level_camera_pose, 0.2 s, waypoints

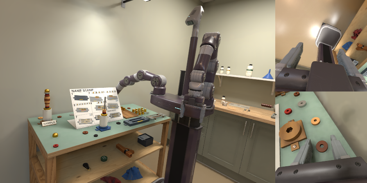R -380 481 1472, -71 59 -39, -48 0 88, 50. L 317 260 806, 1 100 1, -82 0 58, 94. Base. Camera 1363, 2 18 98, 100 -10 0
R405620618429559461452500588050 L579565451501600501418500558094 B500500500

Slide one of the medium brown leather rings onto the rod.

R405621618429559462453500588050
